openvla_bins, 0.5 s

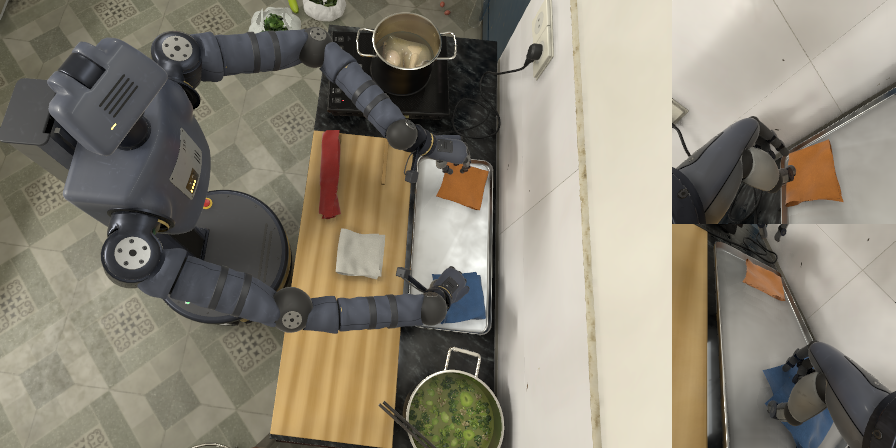R 280 162 1250, 2 27 96, 73 -66 17, 32, tips 15 14 124, 15 79 126, 6 44 75, -10 40 66, -21 39 59. L 319 -142 1242, 34 32 88, -94 6 34, 7, tips 15 -31 124, 15 -62 126, 6 -44 74, -10 -40 66, -21 -39 60. Base. Camera 2007, 1 -31 -95

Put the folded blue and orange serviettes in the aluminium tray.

127 124 129 130 142 161 45 128 138 127 129 119 127 128 128 126 128 128 126 128 128 127 128 128 128 128 128 128 19 128 128 128 128 128 128 128 128 128 128 128 128 128 128 128 128 128 128
